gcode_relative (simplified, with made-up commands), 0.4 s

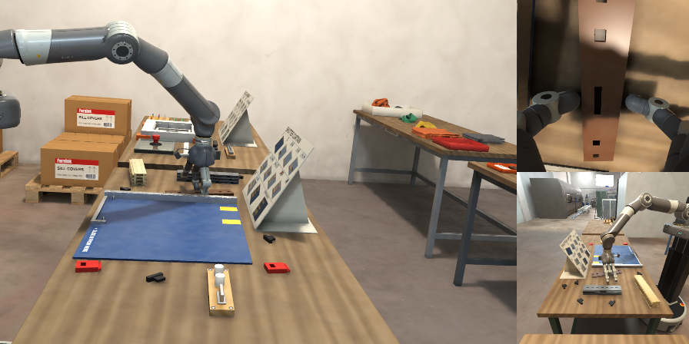R 753 26 6, 0 5 -100, 11 99 5, 55, tips 0 -40 163, 30 125 157, 0 38 165, -30 125 157. Base. Camera 44 -1709 541, 46 86 -23, 89 -46 9

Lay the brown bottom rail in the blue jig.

G91 G1 X0.5 Y0.8 Z-0.6 A0.0 B0.0 C0.0 S35.5
M100 (thumb) 0.0 5.8 -4.4
M100 (middle) 0.0 -9.4 -3.6
